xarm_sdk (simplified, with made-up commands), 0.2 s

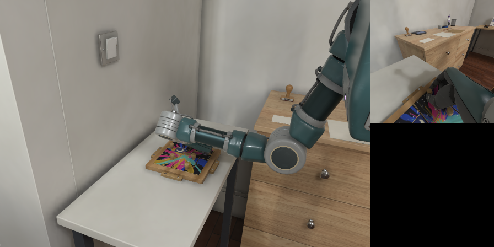R 463 -318 36, 25 -55 -79, -89 -45 4, 3, tips 16 35 124, 16 60 125, 7 45 63, -10 43 56, -22 42 51. Base. Camera 167 529 550, 35 -83 -43, -92 -40 3
arm.set_servo_cartesian([463.3, -317.8, 36.5, 177.2, -37.4, -61.2])
arm.set_gripper_position(22)
arm.move_thumb(15.5, 35.0, 124.3)
arm.move_index(15.6, 59.7, 125.2)
arm.move_middle(6.6, 45.4, 63.0)
arm.move_ring(-10.0, 43.0, 56.1)
arm.move_little(-22.0, 41.7, 50.7)
base.move(0.0, 0.0, 0.0)

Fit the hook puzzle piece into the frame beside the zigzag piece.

arm.set_servo_cartesian([462.2, -317.7, 32.8, 177.2, -37.4, -61.2])
arm.set_gripper_position(0)
arm.move_thumb(15.3, 44.9, 121.3)
arm.move_index(17.5, 49.2, 121.8)
arm.move_middle(6.5, 44.6, 63.6)
arm.move_ring(-10.1, 42.8, 56.0)
arm.move_little(-21.5, 41.7, 51.0)
base.move(0.0, 0.1, 0.0)
